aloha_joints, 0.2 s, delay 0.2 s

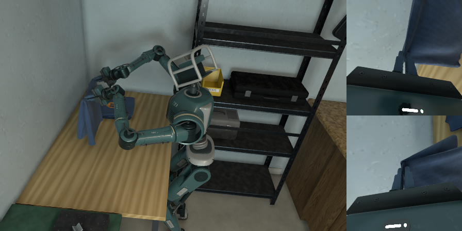R joints 128 33 -121 100 54 -65 -6, 634 -193 1176, 88 -20 -44, -46 -3 -89, 6. L joints 90 27 -71 100 39 -71 -23, 618 42 1179, 88 -23 -42, -45 -5 -89, 7. Torso joints 386. Base. Camera 151 1404 2025, -2 -83 -55, -99 -4 9
[1.572, 0.479, -1.235, 1.741, 0.688, -1.247, -0.403, 0.07, 2.239, 0.577, -2.116, 1.746, 0.934, -1.132, -0.109, 0.06, 0.386, 0.000, 0.000, 0.000]

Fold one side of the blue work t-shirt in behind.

[1.547, 0.557, -1.210, 1.643, 0.848, -1.126, -0.595, 0.07, 2.176, 0.411, -2.081, 1.600, 1.035, -1.221, -0.105, 0.04, 0.386, 0.000, 0.000, 0.000]
